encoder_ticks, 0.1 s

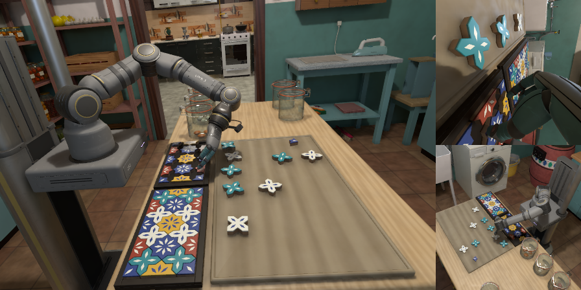R joints -51 67 -61 90 14 82 67, 401 -36 832, -61 -1 -80, -1 -100 2, 35, tips 13 6 105, 12 72 105, 6 37 62. Torso joints 507. Base. Camera 491 -727 1223, -4 90 -44, 100 1 -8
1470,2815,1355,3072,2209,2982,2809,35,13,6,105,12,72,105,6,37,62,507,0,0,2048

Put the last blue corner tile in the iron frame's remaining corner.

1467,2814,1353,3071,2207,2979,2808,33,12,9,105,12,69,105,6,37,62,507,0,0,2048
